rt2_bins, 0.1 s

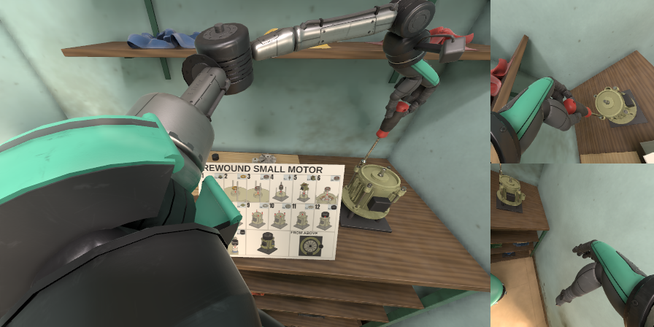R 259 -375 481, 0 0 -100, 99 14 0, 96, tips 15 -12 123, 21 106 124, 4 106 125, -13 107 122, -28 104 102. L 619 223 396, 10 12 -99, -89 46 -3, 14, tips 15 -26 124, 16 -66 125, 7 -45 63, -10 -43 56, -22 -42 51. Base. Head 57 39. Camera 49 73 585, 42 65 -63, 84 -55 0

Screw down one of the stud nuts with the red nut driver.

0 128 128 128 128 128 128 0 128 128 128 128 128 128 128 128 128 128 128 128 128 128 128 128 128 128 124 122 166 255 128 128 128 128 128 128 128 128 128 128 128 128 128 128 128 128 128 128 128 128
